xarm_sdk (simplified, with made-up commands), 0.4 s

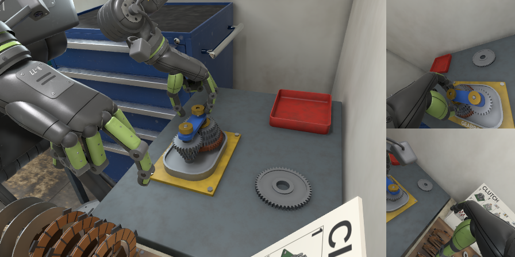R 433 -218 191, 0 0 -100, 98 18 0, 96, tips 15 -12 123, 23 106 124, 6 106 125, -10 40 66, -21 39 60. L 430 53 113, -1 0 -100, -80 -60 0, 39, tips 15 -25 125, 23 -78 126, 6 -78 125, -10 -40 66, -21 -39 60. Base. Camera 653 -393 410, -37 73 -57, 91 40 -8
right.set_servo_cartesian([433.2, -218.5, 191.4, 179.9, 0.0, 100.3])
right.set_gripper_position(850)
right.move_thumb(15.1, -12.3, 123.0)
right.move_index(23.2, 105.5, 124.3)
right.move_middle(5.9, 106.3, 125.3)
right.move_ring(-10.0, 40.1, 66.0)
right.move_little(-21.0, 38.7, 60.0)
left.set_servo_cartesian([429.8, 53.0, 113.4, 179.9, 0.4, -52.9])
left.set_gripper_position(342)
left.move_thumb(15.0, -24.5, 124.5)
left.move_index(23.4, -78.4, 125.6)
left.move_middle(6.2, -77.8, 125.4)
left.move_ring(-9.9, -40.0, 65.8)
left.move_little(-21.5, -38.7, 59.7)
base.move(0.0, 0.0, 0.0)

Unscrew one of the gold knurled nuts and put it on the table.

right.set_servo_cartesian([433.3, -218.5, 191.3, 179.9, 0.0, 100.3])
right.move_thumb(14.9, -12.0, 123.1)
right.move_index(22.6, 105.6, 124.3)
right.move_middle(5.4, 106.3, 125.3)
right.move_ring(-10.5, 39.9, 66.7)
right.move_little(-20.6, 38.6, 60.6)
left.set_servo_cartesian([439.9, 60.1, 111.2, 179.9, 0.5, -52.5])
left.set_gripper_position(203)
left.move_thumb(15.5, -30.3, 123.2)
left.move_index(23.2, -68.4, 125.1)
left.move_middle(6.3, -68.1, 124.9)
left.move_ring(-9.9, -40.4, 64.7)
left.move_little(-21.3, -39.2, 58.7)
base.move(0.2, 0.1, 0.0)
